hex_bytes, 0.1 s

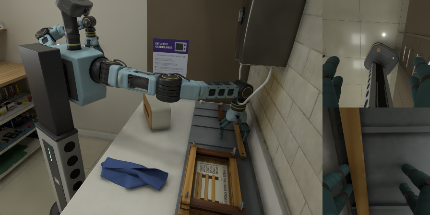R 332 533 804, 0 100 0, -98 0 22, 81, tips 18 -49 131, 19 48 132, -19 48 132, -19 -48 132. L -434 341 1385, 0 100 0, 98 0 -18, 112, tips 19 66 131, 19 -66 131, -19 -66 131, -19 66 131. Base. Camera 563, 1 45 90, 100 -2 0

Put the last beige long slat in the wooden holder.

8057FD80080D8007D964780080E8038007EF7FD8007EF7FD8008147FD800800800800800800000800800800800800800800800800800800800800800800
